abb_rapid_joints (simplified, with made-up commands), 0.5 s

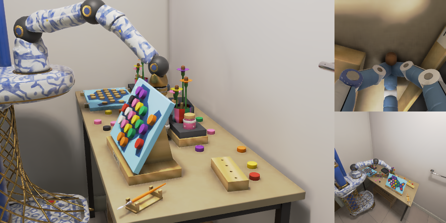R joints 41 70 -3 61 1 47 -32, 499 -418 17, -1 -6 -100, 98 -17 0, 0, tips 0 -6 146, 7 5 146, -7 5 147. Torso joints 570. Base. Camera 141 -1730 535, 27 91 -30, 96 -28 -1
MoveAbsJ [40.6,69.9,-3.5,61.1,0.6,47.0,-32.1], v10, fine, tool0;
g_MoveTo 0.0;
Set_thumb [0.0,-6.0,146.2];
Set_index [6.6,4.9,146.4];
Set_middle [-6.8,4.6,146.6];
Set_torso [570.2];
Set_base [0.0,0.0,0.0];

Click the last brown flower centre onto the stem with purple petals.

MoveAbsJ [38.9,67.1,-3.7,67.4,0.8,43.5,-30.2], v60, fine, tool0;
g_MoveTo 4.3;
Set_thumb [0.0,8.0,139.2];
Set_index [-11.5,-6.3,135.2];
Set_middle [9.2,-5.5,135.6];
